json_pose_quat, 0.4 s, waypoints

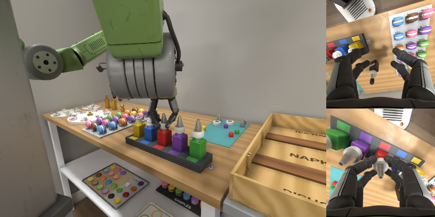R 340 -130 971, 0 0 -100, -8 100 0, 15, tips 18 -15 148, 18 16 148, -18 17 147, -18 -15 148. L 434 100 1045, 0 0 -100, 58 81 0, 52, tips 19 34 146, 18 -34 146, -18 -34 146, -18 34 146. Base. Camera -197 -318 1170, 91 32 -25, 32 -95 -4
{"right": {"position": [0.340, -0.130, 0.971], "rotation": [0.001, -0.041, 0.999, 0.002], "gripper": 0.015, "thumb": [0.018, -0.015, 0.148], "index": [0.018, 0.016, 0.148], "middle": [-0.018, 0.017, 0.147], "ring": [-0.018, -0.015, 0.148]}, "left": {"position": [0.434, 0.100, 1.045], "rotation": [0.002, -0.306, -0.952, -0.001], "gripper": 0.052, "thumb": [0.019, 0.034, 0.146], "index": [0.018, -0.034, 0.146], "middle": [-0.018, -0.034, 0.146], "ring": [-0.018, 0.034, 0.146]}, "base": [0.000, 0.000, 0.000]}

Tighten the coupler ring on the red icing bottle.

{"right": {"position": [0.340, -0.130, 0.970], "rotation": [0.001, 0.239, 0.971, 0.001], "gripper": 0.000, "thumb": [0.018, 0.004, 0.138], "index": [0.018, -0.013, 0.133], "middle": [-0.018, -0.013, 0.133], "ring": [-0.018, 0.014, 0.132]}, "left": {"position": [0.435, 0.100, 1.044], "rotation": [0.005, -0.309, -0.951, 0.001], "gripper": 0.053, "thumb": [0.019, 0.035, 0.146], "index": [0.018, -0.034, 0.147], "middle": [-0.018, -0.035, 0.147], "ring": [-0.018, 0.035, 0.146]}}
